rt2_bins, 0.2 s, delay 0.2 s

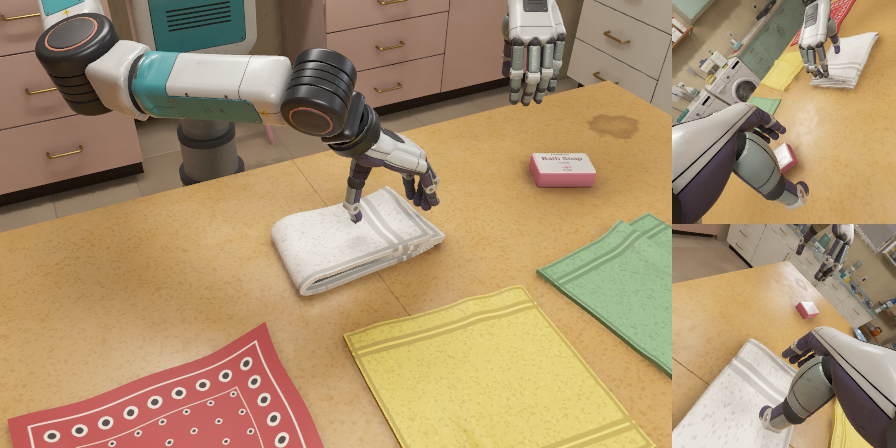R 608 95 52, 0 -1 -100, -7 100 -1, 75, tips 15 2 122, 21 92 122, 4 92 123, -13 93 119, -28 93 103. L 513 357 128, 0 0 -100, -90 44 0, 75, tips 15 -3 122, 21 -92 122, 4 -93 123, -13 -93 119, -28 -93 103. Camera 1212 -255 568, -71 33 -62, 42 91 -1

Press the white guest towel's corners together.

0 127 155 130 138 129 128 50 128 128 128 128 128 128 128 128 128 128 128 128 128 128 128 130 127 128 128 128 127 51 128 128 128 128 128 128 128 128 128 128 128 128 128 128 128
